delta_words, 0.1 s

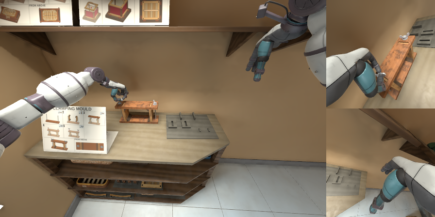R 384 139 465, 0 100 0, 42 0 91, 119, tips 21 -14 152, 30 130 154, 6 130 155. L -314 426 713, 1 100 0, -59 0 -81, 5, tips 25 -38 133, 27 -73 136, 9 -55 79. Camera 642, 0 58 82, 100 0 0

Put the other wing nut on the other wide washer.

R right 0t500500500 L left 28 down 5 away 14 tipaway 1 cw 7 close 5t500493497i501509495m500500500
